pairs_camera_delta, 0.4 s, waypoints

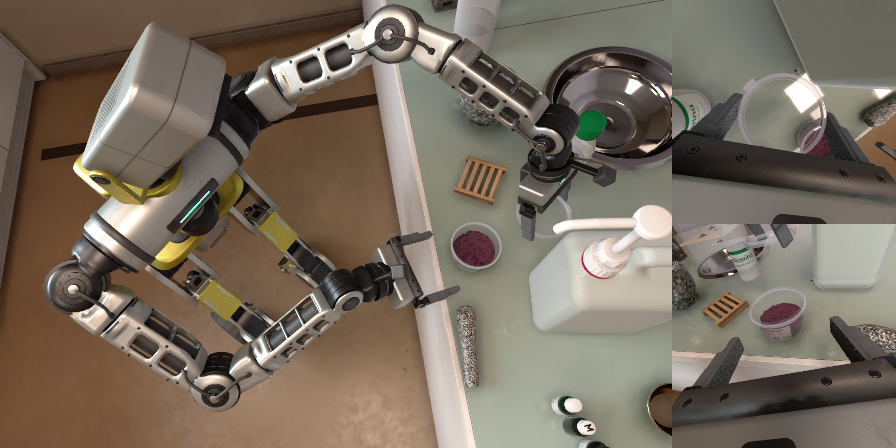R 199 75 920, 90 -21 39, 36 85 -38, 109. L 391 -18 884, 27 61 74, -70 66 -29, 99. Camera 968, -12 -37 -92

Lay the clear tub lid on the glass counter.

R: position x=-2 y=+0 z=-2 rotation rx=-0.1 ry=-0.6 rz=-0.3 | L: position x=+5 y=+1 z=+76 rotation rx=+6.3 ry=-3.4 rz=-7.2 grip=-22
